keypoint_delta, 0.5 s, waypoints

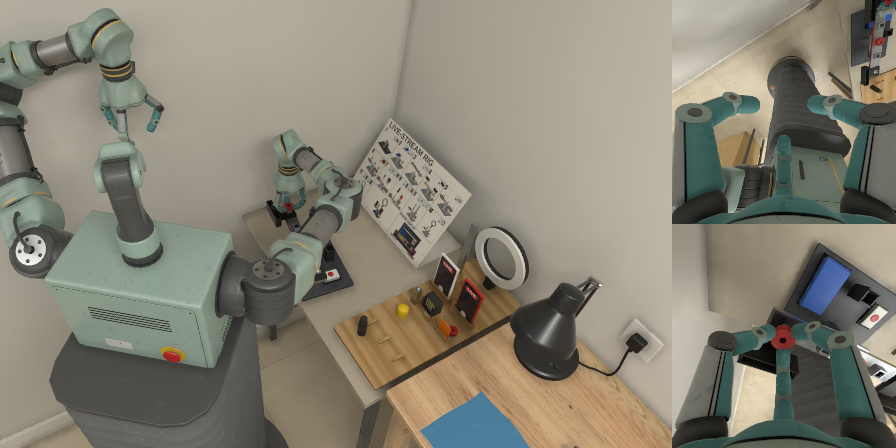R -77 1173 1162, 0 100 4, 33 4 -94, 23, tips 0 -20 146, 17 9 145, -17 9 145. L -408 769 965, 0 100 -1, 83 1 56, 59, tips 0 38 139, 32 -19 139, -32 -19 139. Base. Camera 1340, 4 73 68, 100 -6 0

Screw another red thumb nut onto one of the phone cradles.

R499504500515500488490499513t500517492i486489491m515486491 L500500500504500503496500498t500500500i500500500m500500500 B500500500
